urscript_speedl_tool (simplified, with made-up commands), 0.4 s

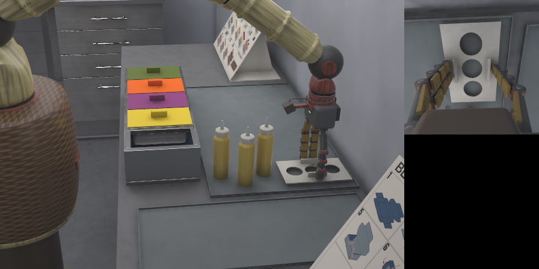R 296 714 1187, 1 100 0, 13 0 -99, 83. Base. Camera 749, 0 47 88, 100 -1 0

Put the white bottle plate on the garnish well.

speedl(in_tool([-0.001, 0.001, -0.002, 0.00, 0.00, 0.00]), a=5)
rq_move(127)
set_base([0.000, 0.000, 0.000])
